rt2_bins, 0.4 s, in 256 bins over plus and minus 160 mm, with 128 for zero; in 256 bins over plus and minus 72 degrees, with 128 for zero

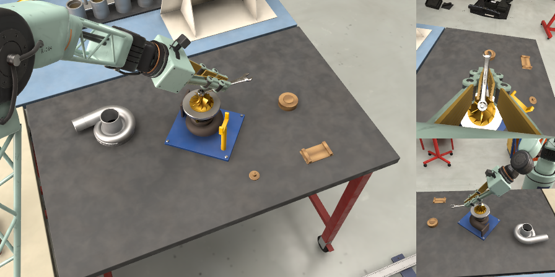R 603 -691 195, 3 -74 -68, -100 -2 -2, 12. Base. Camera -173 -367 1123, 54 -19 -82, -36 -93 -2

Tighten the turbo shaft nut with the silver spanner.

0 128 130 127 127 128 128 255 128 128 128
